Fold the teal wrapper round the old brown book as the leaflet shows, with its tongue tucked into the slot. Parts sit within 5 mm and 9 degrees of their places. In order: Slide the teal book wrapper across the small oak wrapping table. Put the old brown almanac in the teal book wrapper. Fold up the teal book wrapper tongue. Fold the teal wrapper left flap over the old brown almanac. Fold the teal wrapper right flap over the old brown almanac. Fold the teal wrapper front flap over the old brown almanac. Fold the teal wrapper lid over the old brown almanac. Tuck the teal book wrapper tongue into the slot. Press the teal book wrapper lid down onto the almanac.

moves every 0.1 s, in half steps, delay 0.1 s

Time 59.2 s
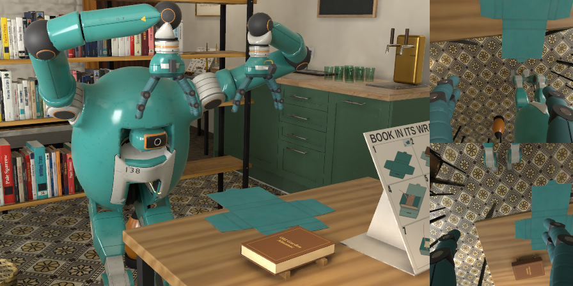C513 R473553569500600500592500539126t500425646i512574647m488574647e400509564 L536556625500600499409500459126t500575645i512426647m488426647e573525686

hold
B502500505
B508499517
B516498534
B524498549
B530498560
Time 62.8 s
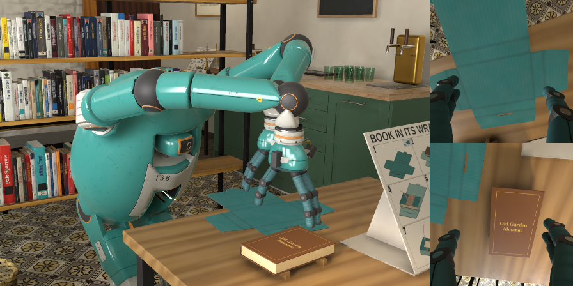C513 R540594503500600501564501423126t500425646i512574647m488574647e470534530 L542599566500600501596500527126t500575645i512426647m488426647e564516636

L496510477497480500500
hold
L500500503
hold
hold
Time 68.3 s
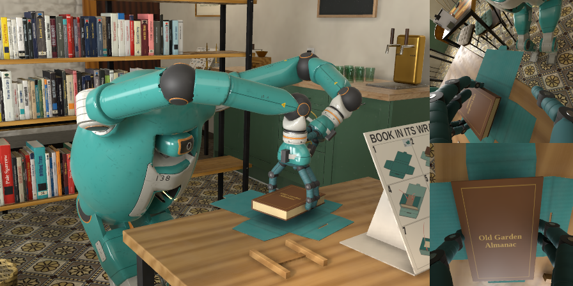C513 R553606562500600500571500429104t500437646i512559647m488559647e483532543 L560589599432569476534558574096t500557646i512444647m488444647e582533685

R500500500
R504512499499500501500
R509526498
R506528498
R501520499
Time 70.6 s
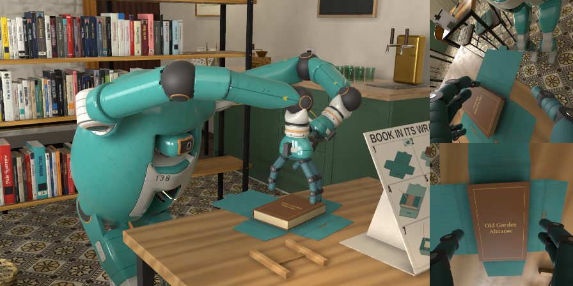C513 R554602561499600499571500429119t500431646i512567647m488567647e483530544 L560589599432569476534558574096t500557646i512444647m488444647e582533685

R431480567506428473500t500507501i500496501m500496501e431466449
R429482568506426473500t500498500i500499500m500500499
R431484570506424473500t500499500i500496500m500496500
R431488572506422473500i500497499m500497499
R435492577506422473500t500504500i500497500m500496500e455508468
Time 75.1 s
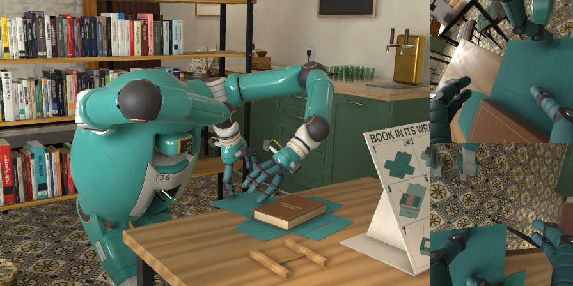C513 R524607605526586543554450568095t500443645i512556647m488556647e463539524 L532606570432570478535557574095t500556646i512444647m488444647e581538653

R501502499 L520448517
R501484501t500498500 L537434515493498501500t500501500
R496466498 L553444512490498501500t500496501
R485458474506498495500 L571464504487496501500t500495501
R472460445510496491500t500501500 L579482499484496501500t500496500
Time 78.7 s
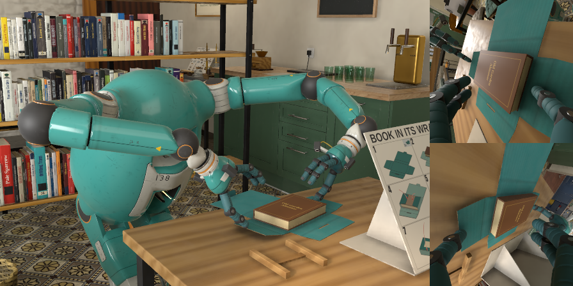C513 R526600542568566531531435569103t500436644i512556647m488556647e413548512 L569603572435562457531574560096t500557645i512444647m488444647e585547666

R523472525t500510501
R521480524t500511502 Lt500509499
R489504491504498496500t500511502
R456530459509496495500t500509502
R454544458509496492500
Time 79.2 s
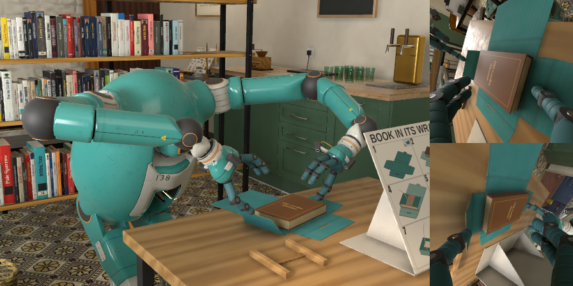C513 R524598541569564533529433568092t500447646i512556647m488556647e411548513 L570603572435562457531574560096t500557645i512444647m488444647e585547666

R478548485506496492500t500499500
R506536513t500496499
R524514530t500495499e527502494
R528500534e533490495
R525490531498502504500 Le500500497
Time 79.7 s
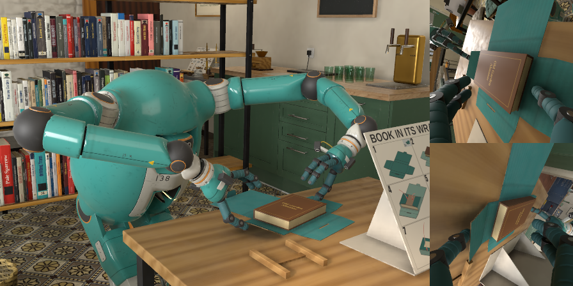C513 R524605544571561536526430567095t500444645i512556647m488556647e410553512 L569603572435562457531574560096t500557645i512444647m488444647e585547666

R523474525497504505500
R521464524494504505500
R524462530493502507500 Lt500508499
R531466534493502507500
R537476539494504508500
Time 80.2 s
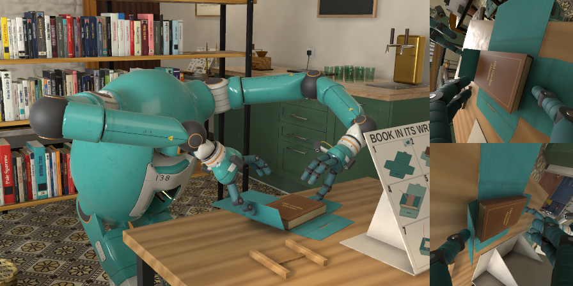C513 R531596552568566531531435570097t500442645i512556647m488556647e421545512 L569603572435562457531574560096t500557646i512444647m488444647e585546666

R542486541494506508500t500501501
R542498541493506507500t500502501
R539508538493504507500
R532516530493504507500t500502500
R526520520494504505500 L503506503
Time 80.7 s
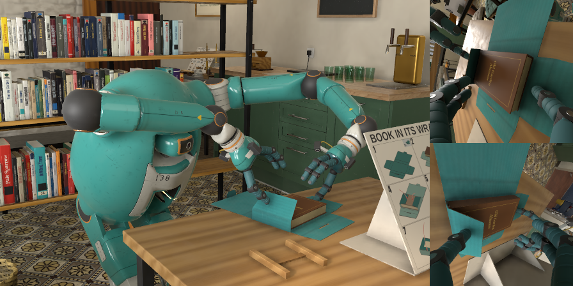C513 R541596562565573523539443572096t500443646i512556647m488556647e438542514 L569603572435562457531574560096t500557646i512444647m488444647e585546666

R518520514494504505500 L523492517498502494500
R511520509495504507500 L546476534497502487500t500508498
R505520506 L564476548495504480500
R503520503 L567490548495504480500t500496500
R500514500 L544510531498502489500t500493501
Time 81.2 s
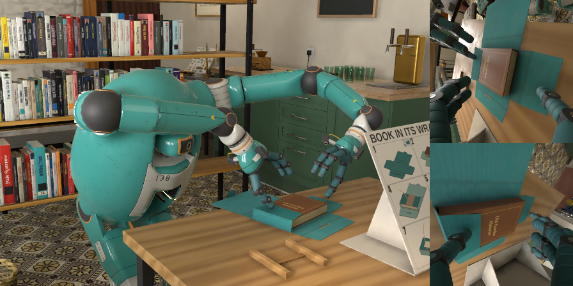C513 R544601564562576519542447573094t500445646i512556647m488556647e444543515 L580599580441568457540571558104t500565644i512444647m488444647e585543671

Rt500498500 L515524511
R500512500t500497500 L501528499t500496501
Rt500496500 L500522497
Rt500495500
L500508500
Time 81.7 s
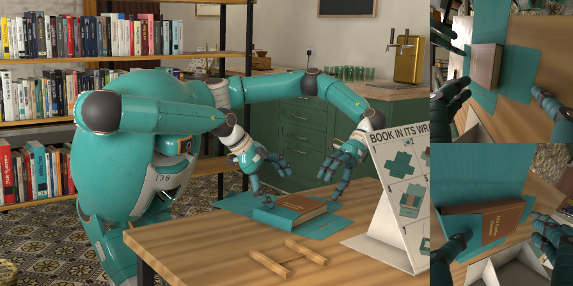C513 R544601564562576518542448574093t500446646i512556647m488556647e445543515 L584604583443570457543570557095t500556646i512444647m488444647e586545673

Rt500494500 L499506499500500500500
hold
Rt500493500
Rt500493499 L496504496t500503500
Rt500492499 L491502492
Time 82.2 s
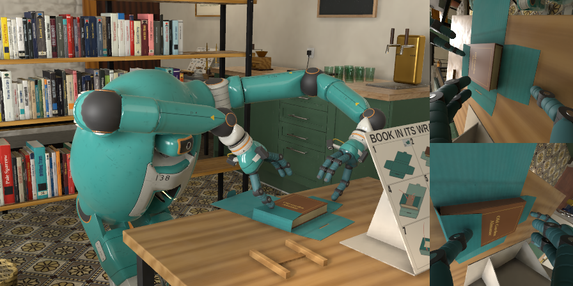C513 R544601564562576518542448574093t500446646i512556647m488556647e445543515 L584604583444570457543570557094t500555646i512444647m488444647e586545673

L487502488t500503500
Rt500492499 L487502488t500503500
Rt500491499 L491494490
L493484493
L493474493
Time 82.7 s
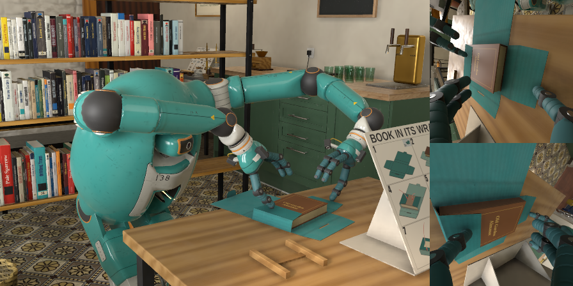C513 R544601564562576518542448574094t500445646i512556647m488556647e445543515 L581602580443570457543570557100t500561645i512444647m488444647e585544672

Rt500491499 L492466491t500498500
Rt500491499 L488466487t500496500
Rt500491499 L483468481t500495500
Rt500491499 L477472475t500493501
Rt500491499 L479480476t500491501
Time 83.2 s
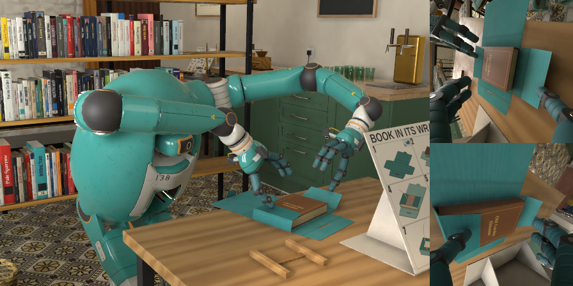C513 R544601564562576518542448574095t500444646i512556647m488556647e445543515 L579594578444570457543570558102t500563644i512444647m488444647e585541672

Rt500491499 L514504509496500504500t500491501
L549530540493498507500t500492501e506520527
Rt500490499e497498500 L550546538492498509500t500497501
L523548514493498507500t500502500
L497534487494498505500
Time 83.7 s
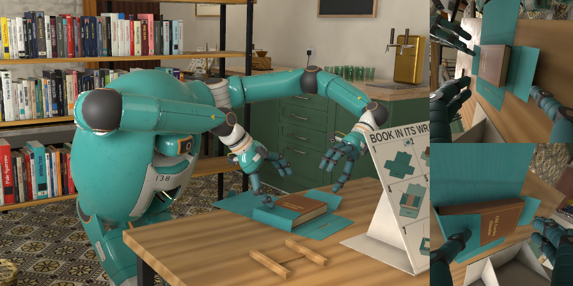C513 R544600564562576518542448574095t500444646i512556647m488556647e445543515 L585599582441566454540574555092t500553646i512444647m488444647e585543674

Rt500490498 L479516470t500503500
L475500466499500501500
L478490469499500501500
L483474475499500501500
L483460478497500503500
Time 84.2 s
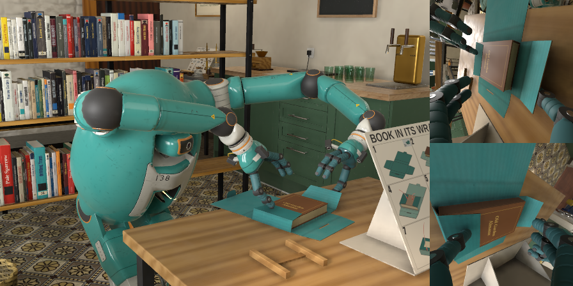C513 R544601564562576518542447574095t500443645i512556647m488556647e445542516 L580601575440563451537576553096t500557646i512444647m488444647e586546671

L480458475
L475462472497500503500
L469472466497500505500
R499514499501500501500 L467482463497498505500
R503518500494504508500t500489498 L465496461496498504500t500499500
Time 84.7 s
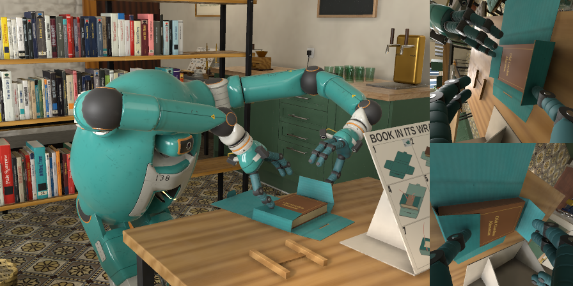C513 R544601564562576518542448574095t500443645i512556647m488556647e445542516 L573591568438560450535579551097t500558646i512444647m488444647e585543668

R508520503489508515500 L467504465
R512524505485512519500 L475514474497500503500
R512526505482514522500 L481518479496500504500t500499500
R513528502480514523500t500491499 L488520487
R511528501480512523500 L493518493
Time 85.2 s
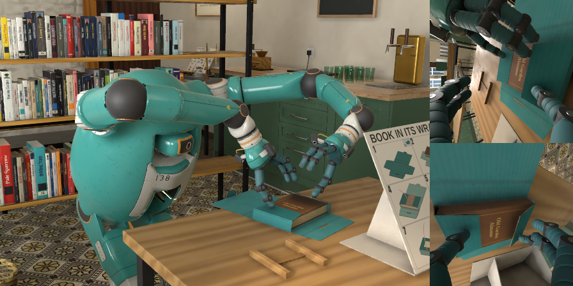C513 R547603566551586501555466576097t500441645i512556647m488556647e456538521 L566593561437557447533581549096t500557646i512444647m488444647e585545663

R510528502482512522500 L499514496
R510528499483514520500t500493500 L500510497
R507528499485512519500t500494500 L500506497
R504528499486510518500t500496500 L503502495500500497500
R501522499492506509500t500498500 L526488472504498486500t500501500
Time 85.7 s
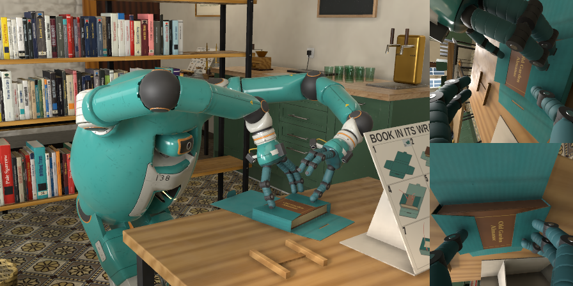C513 R550607566531592477568495573102t500437645i512556647m488556647e475534534 L565595560437557447533581549095t500556646i512444647m488444647e585546662

Rt500501500 L548478446507498472500
Rt500507501i500496501m500498500 L560488426508496466500
Rt500513501i500492501m500494500 L563510417509494468500
R499516499t500517502i500488502m500491501 L560534423507496475500
L553550434504498483500
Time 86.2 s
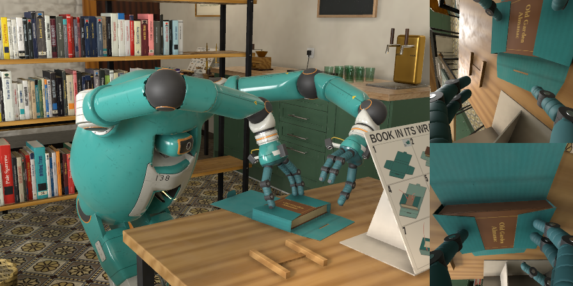C513 R550607566530592476569496573097t500441645i512557646m488552647e476534535 L579594544454573450549568554096t500557646i512444647m488444647e579543645

Rt500511501i500491501m500497500 L534552459502498490500
Rt500507501i500494501m500502500 L514540485
Rt500505500i500495500m500504499 L504528499
Rt500504500i500497500m500505499 L503522500
Rt500503500 L501514499
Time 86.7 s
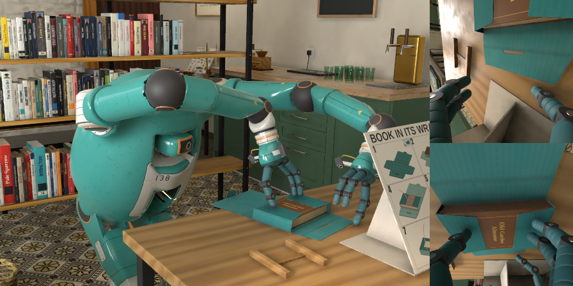C513 R550607566531592476569496573092t500443645i512556646m488550647e476534535 L585604537459577451553564556095t500556646i512444647m488444647e573551631

Rt500502501i500498501m500503500
Ri500499501 Lt500502500
Rt500501500m500502500 Lt500503500
R499516499t500501500
R497516497 L493506501t500504500
R496516496 L486504505499498501500
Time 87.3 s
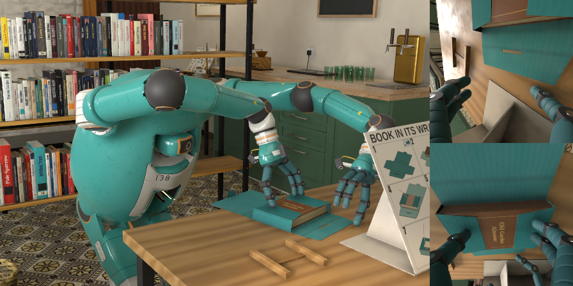C513 R550607566531592476569496573095t500443645i512556646m488554647e476534535 L585604537460577451553564556094t500555646i512444647m488444647e573551631

R496516496m500501500 L484504509t500504500
L487504512
L493498507t500504499
L494490505e501484504
L493478507
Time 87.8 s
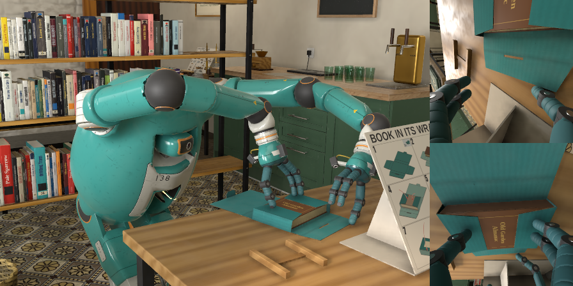C513 R549607566531592476568496573095t500444645i512557646m488555647e475534534 L582604539460577449553564555097t500558646i512444647m488444647e576549636

L491470508
L487466512
L484464515t500501500
L480464520504502510500
L480464523506504516500
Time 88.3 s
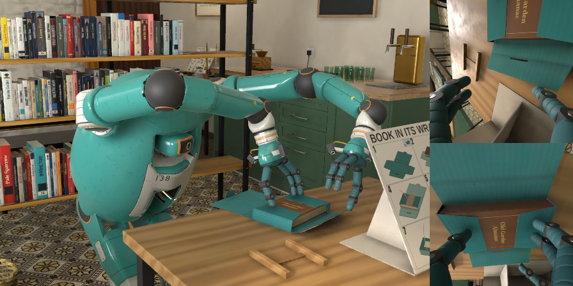C513 R549607566530592476568496573094t500444645i512557646m488555647e475534534 L580594541460576449553565555097t500558645i512444647m488444647e576542640

L479468527507504520500t500501500
L479472527506502522500
L477480528506502522500t500500501
L476488530505504520500
L476498527501502516500t500499500
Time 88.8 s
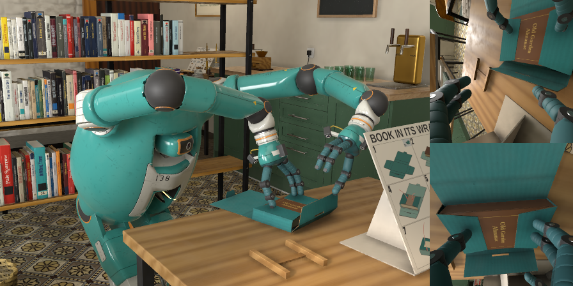C513 R549607566531592476568496573094t500444645i512557646m488555647e475534534 L574586549446570454543570556098t500559646i512444647m488444647e578540644

L476508524499500511500
L479514521498498510500
L480516523497498511500
L486516526495498512500
L491518526495498512500
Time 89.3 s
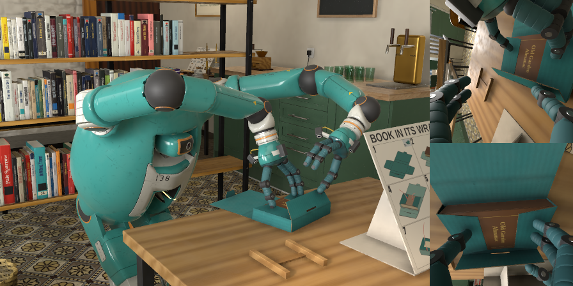C513 R549607566531592476568496573094t500444645i512557646m488555647e475534534 L567589556438562452534576555095t500556646i512444647m488444647e582542655

L497522521495498515500
R497512497 L502522511496498517500
R491484508508498500500 L505524506496498514500
R479452524517496501500e471474486 L505522503495498510500
R466440549528492499500t500499500i500499500m500501500e463476479 L501514501
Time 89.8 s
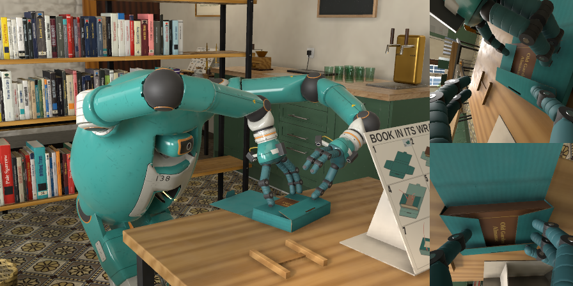C513 R548605567530593480568494573094t500444645i512556647m488555647e474534534 L567594559432553449525582552094t500555646i512444647m488444647e584547659

R453454571537488499500e459492472 Lt500503500
R446470578543486500500i500501500e458508468 L500504500
R446472578543486500500i500501500e458512468
R444482579540486499500e470520476
R441494582537488502500e480526480 Lt500504499
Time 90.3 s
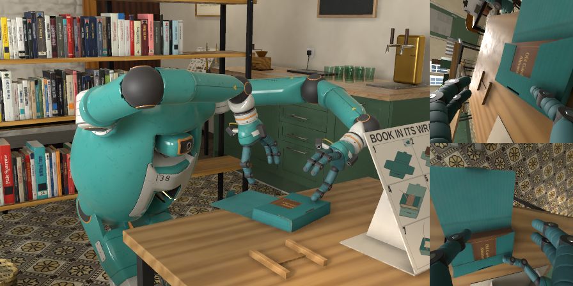C513 R535594587531594516560468574095t500444645i512556647m488556647e464532527 L567595559432552448524583551094t500555646i512444647m488444647e585549660

R440506583532488503500e487524485
R442518579527490503500 Lt500504499
R454540562521492503500 Lt500505500
R468562545515494502500
R483560523
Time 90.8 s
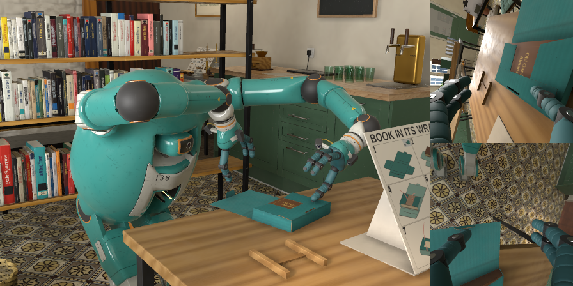C513 R520600607527587541554451569095t500444645i512556647m488556647e461539523 L567595559432552448524583551095t500556646i512444647m488444647e585549660

R494542508 Lt500505499
R500528500
R501522499 Lt500506499
R501512499
Lt500506499
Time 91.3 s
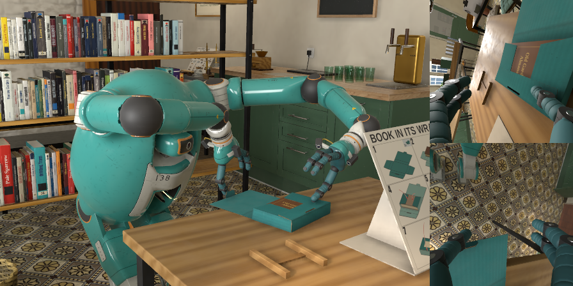C513 R519609609526587543554450568095t500444645i512556647m488556647e463547522 L567595559432552448523583551095t500556646i512444647m488444647e585549660

hold
hold
R504524502500498500500 Lt500506499
R510544505
R514542504500498500500
R514522498e507510502 Lt500506499
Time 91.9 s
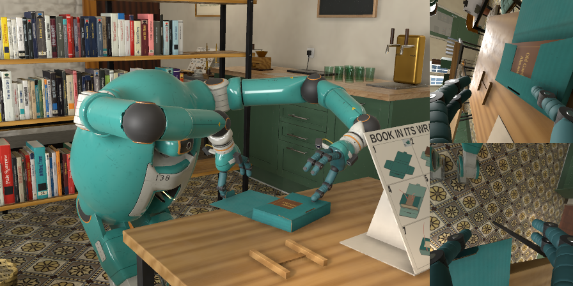C513 R520615610526587543553450569095t500444645i512556647m488556647e465550523 L567595559432551448523583551096t500557645i512444647m488444647e585549660

R510492496e501488501
R506466498e496476498
R506454495498500494500e493466501
R505452493494500490500 Lt500506499
R509444489491500487500t500499500
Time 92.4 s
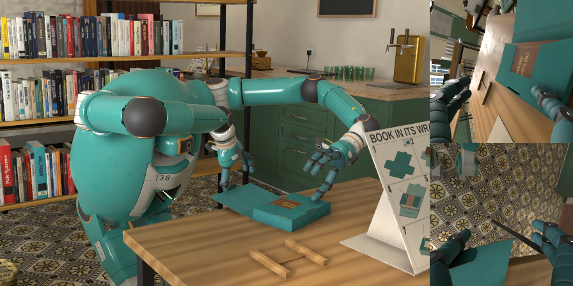C513 R522609609528586542552450569095t500443645i512556647m488556647e465548523 L567595559432552448524583551096t500557645i512444647m488444647e584549660

R512440487490502485500
R518434481488504481500
R523432474489504478500
R530434468489504478500
R535436461490506477500
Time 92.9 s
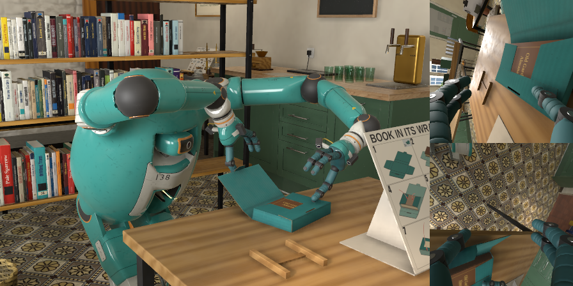C513 R527592604544584532545449573096t500443645i512556647m488556647e461537523 L567595559432552448524583551096t500557645i512444647m488444647e584548660

R542444454494508478500e471476494 Lt500505500
R547452447497508481500e472484493
R547462442501506489500
R545470439505506493500
R543480440507502493500t500500501
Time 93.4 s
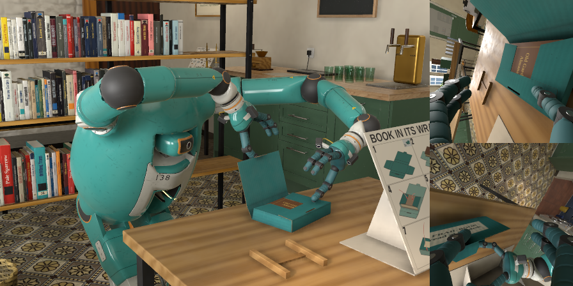C513 R540578588559577526542444571096t500443645i512556647m488556647e453532521 L567595559432552448524583551096t500557646i512444647m488444647e584548660

R540488443506498492500
R532496440506498492500
R523502439506498495500
R514504458e484514491 Lt500506499
R505502485501500499500t500500499e493498498
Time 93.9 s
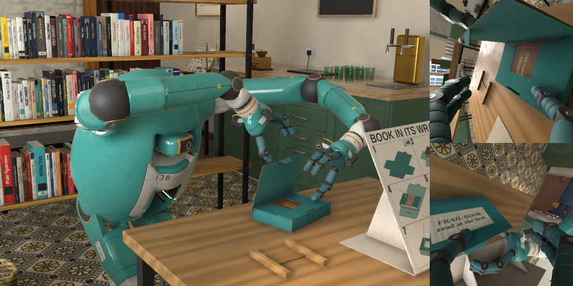C513 R548577574562572531538438569095t500443646i512556647m488556647e448538517 L567595559432552448524582551096t500557646i512444647m488444647e584548660

hold
hold
hold
hold
R519518473502496490500
R534538448501494480500t500499500
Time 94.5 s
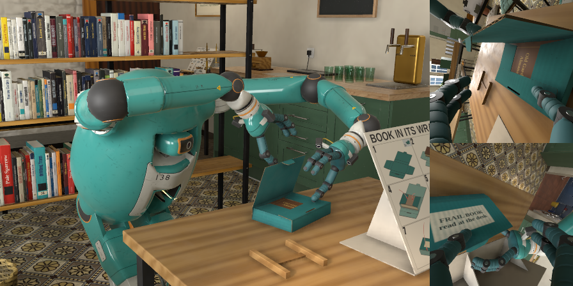C513 R548577574562572531538438568095t500444645i512556647m488556647e447538517 L567595559432552448524583551096t500557646i512444647m488444647e584548660

R530550449494496476500
R516546473483494472500t500498500 L501504499
R501538501464478478500 L506496495t500505499
R492530518444462485500e512488505 L512488487t500505498
R487528522434454489500e518478508 L523478474
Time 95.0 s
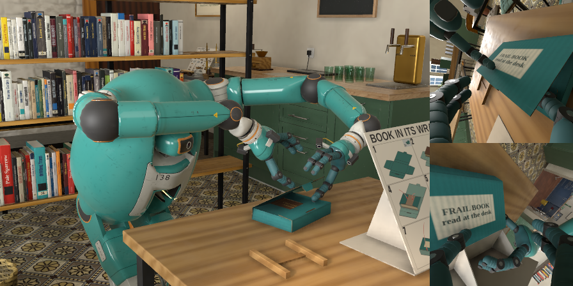C513 R553588566572562530518441579095t500443646i512556647m488556647e444548515 L567594559432552448524582552097t500558646i512444647m488444647e584548659

R483532520428452489500e519480510 L530476465500504500500
R484534512428452489500 L534482454500506500500t500502500
R483536505428452492500 L531498448500508500500t500500501
R485534498428452492500 L516516448497508500500t500498501
R485534492430452490500 L497534452496508498500t500496501
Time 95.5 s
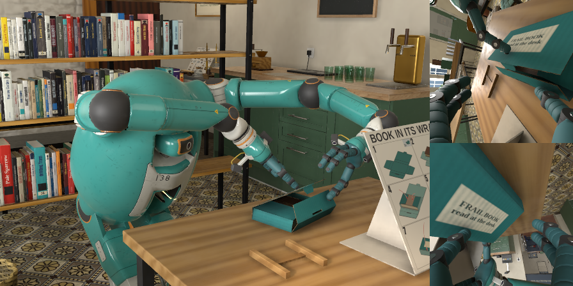C513 R549596569568571517473502596096t500443645i512556647m488556647e449543517 L575590549430552451526582551101t500562644i512444647m488444647e580551643

R488530489437456492500 L480540462497508497500t500496501
R491524487445462493500 L468534473499506499500
R495518488456472493500 L462522494
R496514490468478497500t500501500 L461508510
R499508493482488498500e505490506 L475500514
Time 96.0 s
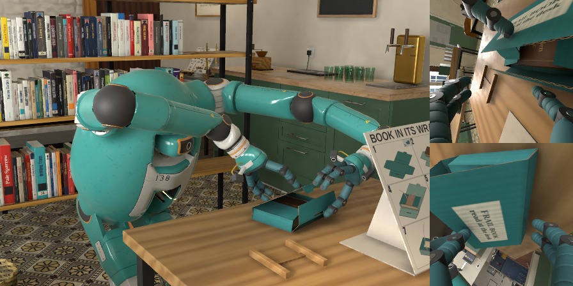C513 R546603566570571504444552564096t500442645i512556647m488556647e450541518 L569598541427552455530583547096t500557646i512444647m488444647e574558632

R500502497494496500500e503494503
hold
hold
hold
R505508493509500510500 L500500503500498500500
